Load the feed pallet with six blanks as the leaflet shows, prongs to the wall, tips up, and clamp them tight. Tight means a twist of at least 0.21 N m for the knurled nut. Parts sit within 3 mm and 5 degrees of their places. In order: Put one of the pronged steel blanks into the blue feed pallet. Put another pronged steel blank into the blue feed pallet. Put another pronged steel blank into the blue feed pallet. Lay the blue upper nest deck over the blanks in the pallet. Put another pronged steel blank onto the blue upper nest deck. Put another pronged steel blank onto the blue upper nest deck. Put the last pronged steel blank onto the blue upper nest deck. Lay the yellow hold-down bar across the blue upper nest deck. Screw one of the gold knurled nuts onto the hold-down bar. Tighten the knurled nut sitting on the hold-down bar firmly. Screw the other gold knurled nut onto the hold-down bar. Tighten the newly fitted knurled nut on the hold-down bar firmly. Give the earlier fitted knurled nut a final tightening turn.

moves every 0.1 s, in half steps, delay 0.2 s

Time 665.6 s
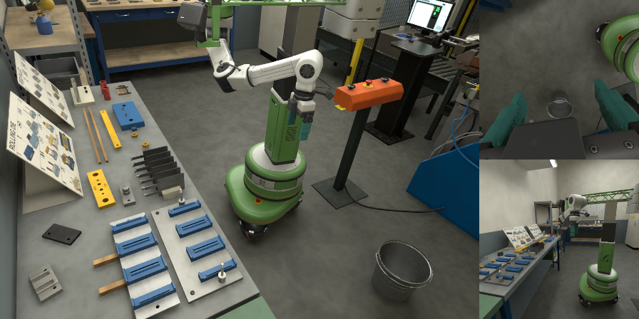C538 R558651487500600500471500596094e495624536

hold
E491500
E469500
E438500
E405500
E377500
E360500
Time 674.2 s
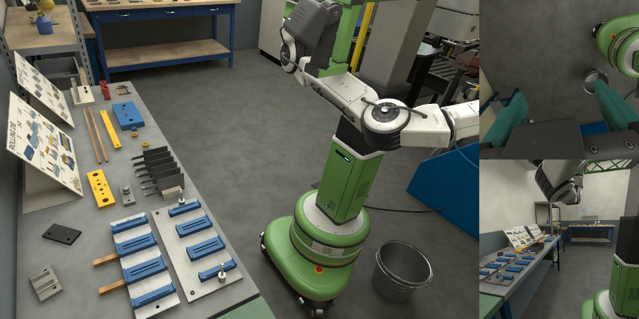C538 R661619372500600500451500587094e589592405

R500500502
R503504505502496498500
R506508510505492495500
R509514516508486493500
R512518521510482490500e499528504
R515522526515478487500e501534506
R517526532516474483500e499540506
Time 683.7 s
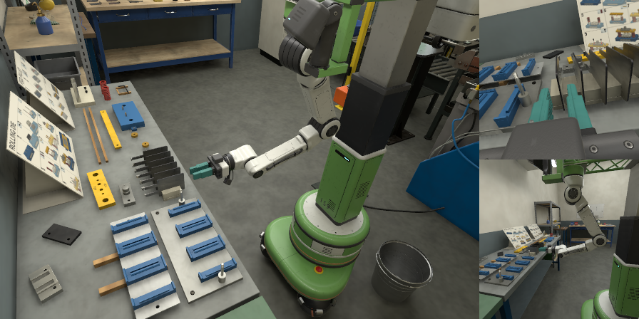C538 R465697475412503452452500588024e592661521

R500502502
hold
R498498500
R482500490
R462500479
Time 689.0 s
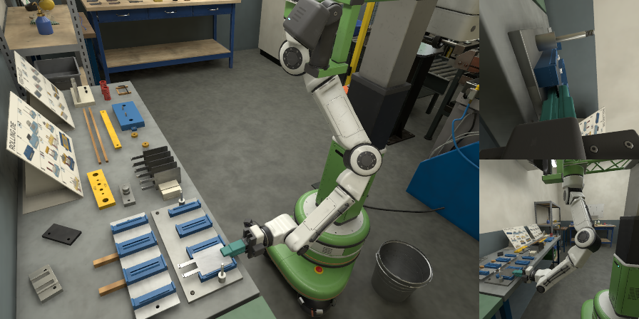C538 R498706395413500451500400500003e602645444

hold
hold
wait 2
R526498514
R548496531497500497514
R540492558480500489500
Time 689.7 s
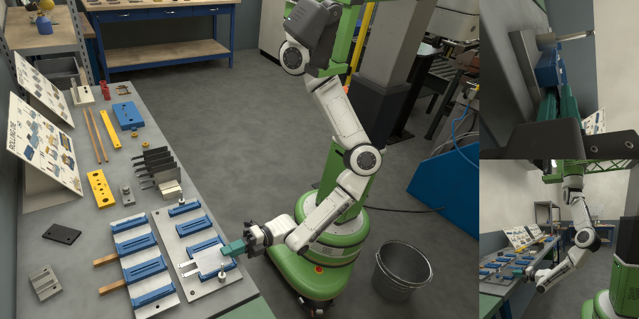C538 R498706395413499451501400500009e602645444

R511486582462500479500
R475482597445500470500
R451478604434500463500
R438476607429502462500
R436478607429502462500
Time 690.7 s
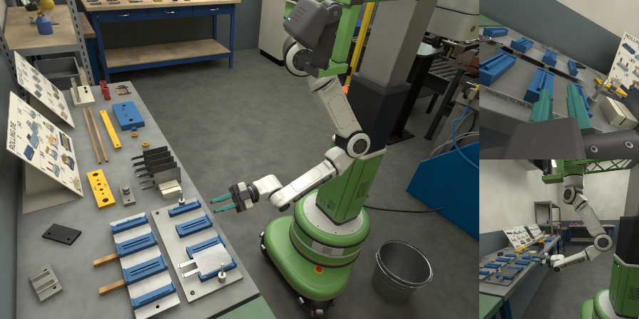C538 R486699440413499451459445573023e607657485

R435508609465502480500
R436510607469500483500
R438510603471500483500
R448508589474500486500
R461506567480502489500
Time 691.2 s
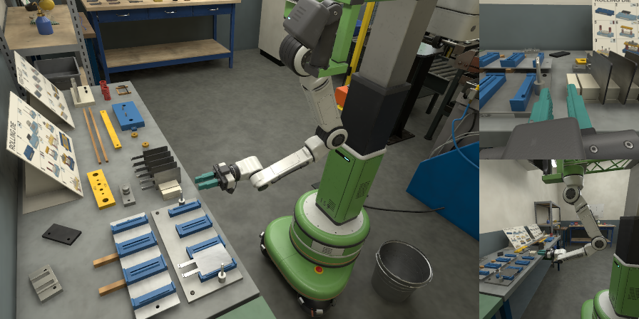C538 R469700469413500451452483586023e594663508

R480504536489502494500
R493502513
hold
hold
hold
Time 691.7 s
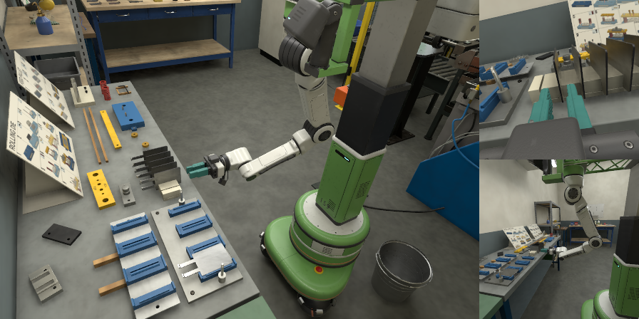C538 R460702483413499452452501587023e586664518

hold
hold
R502498498
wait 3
R480500489
R458500478
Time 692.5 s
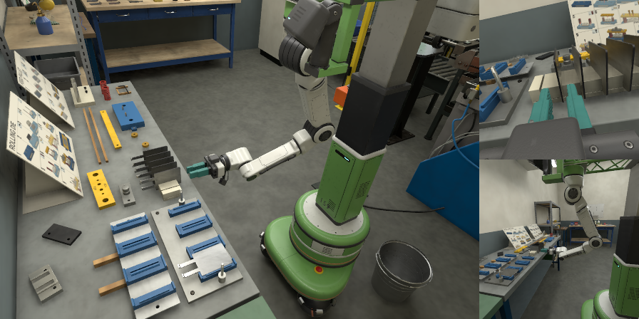C538 R460701483412500452452500588023e587664518

R449500472
R454500476502500498500
R472500486
hold
R500500500
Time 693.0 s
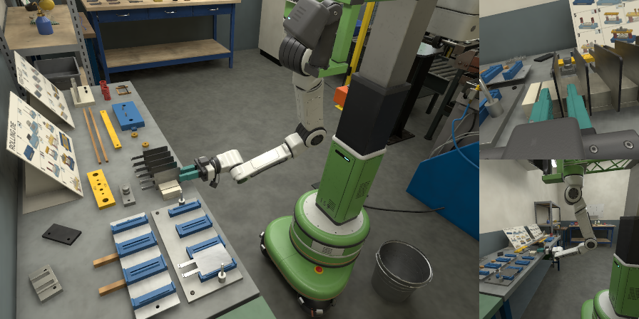C538 R450701477412500452452500588023e579668515

R500498500500500500477
hold
R500500500
hold
hold
hold
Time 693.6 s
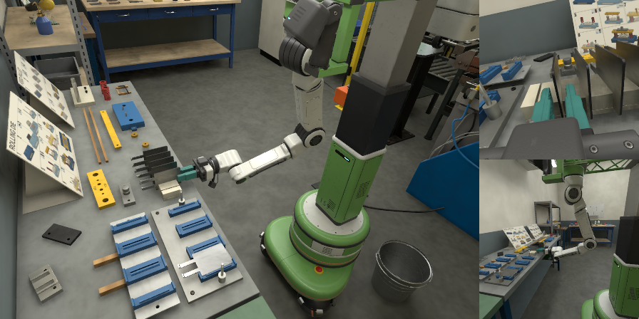C538 R450702477412500452452500588015e578668515

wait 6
R500500502
hold
hold
R500470502500500500500
R500438502
R500408498503500503500
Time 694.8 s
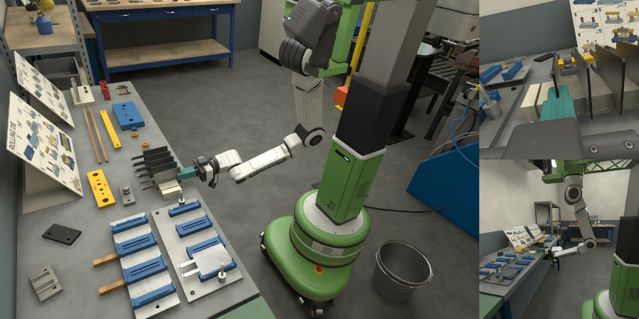C538 R450702477413500451451500587003e578668515

R504404491508500508500
R519420467530500521500
R534446446554500532500
R539470433569498540500
R542490429573498543500
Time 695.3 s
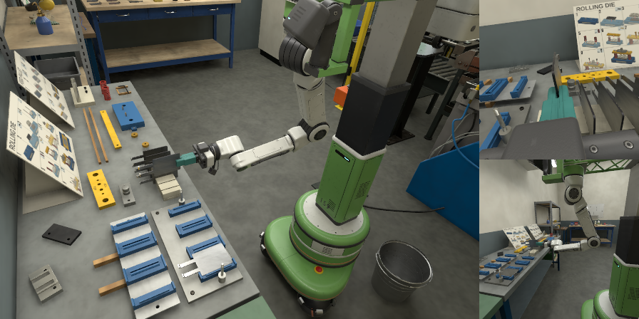C538 R452682475412501452452488587003e583665520

R543500425574498545500
R546502422574498545500
R551502415575498543500
R557504406571500540500
R562504397556500533500
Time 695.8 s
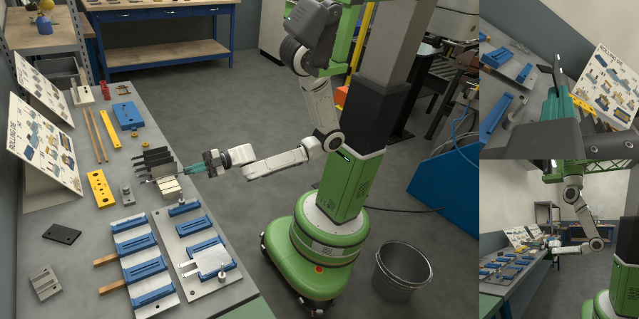C538 R463679456413500451469422555003e594664501

R564504393542500524500
R564512393533500519500e543446378
R559528398527500516500e529444379
R546562420520498513500e501464402
R532592450512498509500
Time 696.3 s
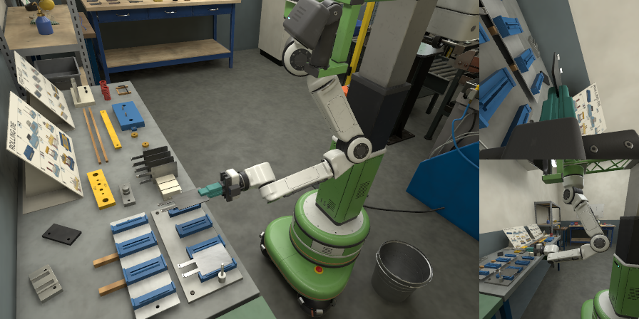C538 R479681429412501452493401510003e608654471

R515596479
R505578495
R500544502
R500516502
hold
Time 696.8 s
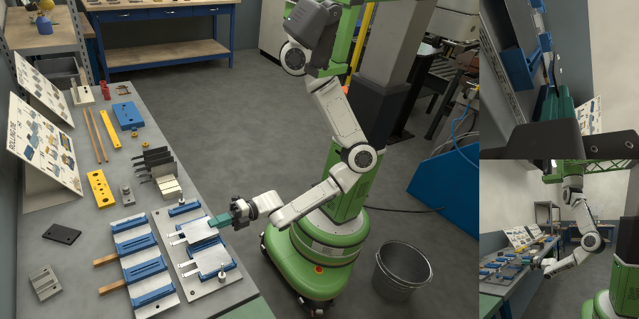C538 R486701417413500451500400500003e603652455

hold
R500504500500502502500
R500510500
R500512500
R500510500
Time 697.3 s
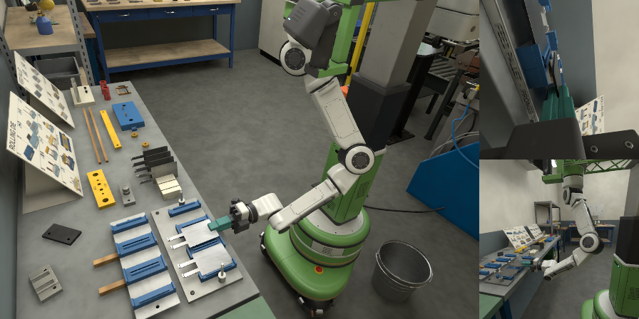C538 R486704417413500452500400500003e602652455

R500506500
hold
hold
R500500500500500500510
R500500500500500500507
hold
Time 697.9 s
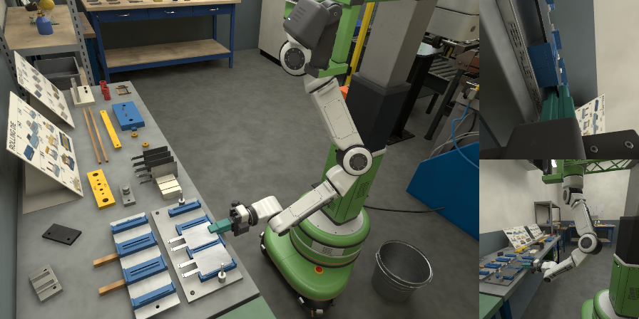C538 R486706417412500452500400500003e601653454

hold
hold
hold
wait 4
R525498516
R548496533496500499514
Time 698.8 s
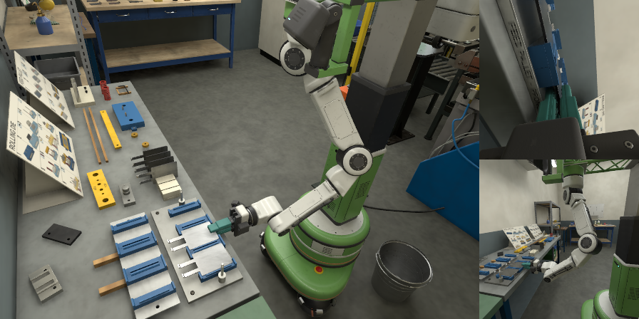C538 R486706417412500452500400500009e601653454

R541490556478500489500
R512486576456500476500
R476480591438500466500e511522582
R453478594429500462500e494532593
R442476596425500459500e484534601
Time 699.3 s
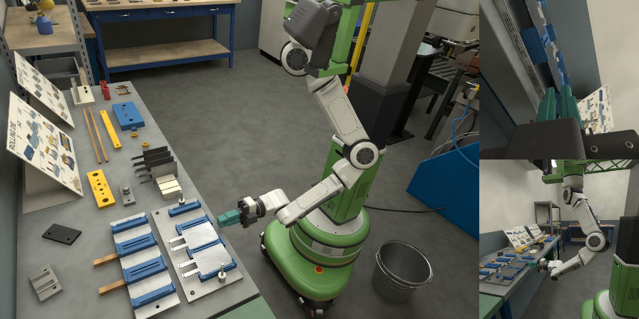C538 R493705428412500452492402516009e608652463

R442478598423500459500e477532605
R438482603427500459500e467530603
R436488607434500463500e458528599
R433496608443500469500e451524594
R433504608451502473500
